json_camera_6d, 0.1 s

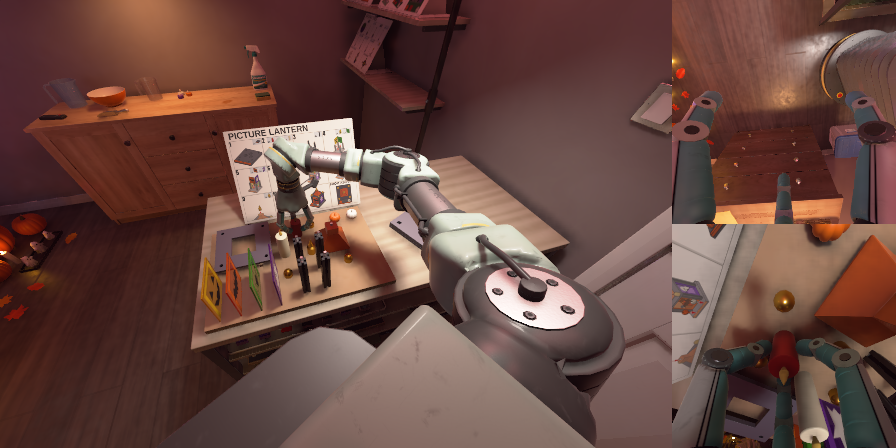R -126 4 753, -1 69 72, 28 69 -67, 30, tips 0 -24 147, 21 12 147, -18 10 147. L -567 393 136, 0 70 72, 76 -46 45, 142, tips 0 82 147, 71 -41 147, -71 -41 147. Base. Head -40 46. Camera 609, 0 -70 -72
{"right": {"position": [-0.126, 0.004, 0.753], "rotation": [0.960, -0.196, 0.201, 0.281, 0.692, -0.665], "gripper": 0.030, "thumb": [0.000, -0.024, 0.147], "index": [0.021, 0.012, 0.147], "middle": [-0.018, 0.010, 0.147]}, "left": {"position": [-0.567, 0.393, 0.136], "rotation": [-0.645, -0.549, 0.532, 0.764, -0.463, 0.449], "gripper": 0.142, "thumb": [0.000, 0.082, 0.147], "index": [0.071, -0.041, 0.147], "middle": [-0.071, -0.041, 0.147]}, "base": [0.000, 0.000, 0.000], "head": [-0.701, 0.800]}

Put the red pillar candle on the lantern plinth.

{"right": {"position": [-0.126, 0.005, 0.754], "rotation": [0.960, -0.196, 0.200, 0.280, 0.691, -0.666], "gripper": 0.012, "thumb": [0.000, -0.014, 0.144], "index": [0.008, 0.005, 0.142], "middle": [-0.009, 0.005, 0.142]}, "left": {"position": [-0.567, 0.393, 0.136], "rotation": [-0.645, -0.549, 0.532, 0.764, -0.462, 0.450], "gripper": 0.142, "thumb": [0.000, 0.082, 0.147], "index": [0.071, -0.041, 0.147], "middle": [-0.071, -0.041, 0.147]}, "base": [0.000, 0.000, 0.000], "head": [-0.700, 0.800]}
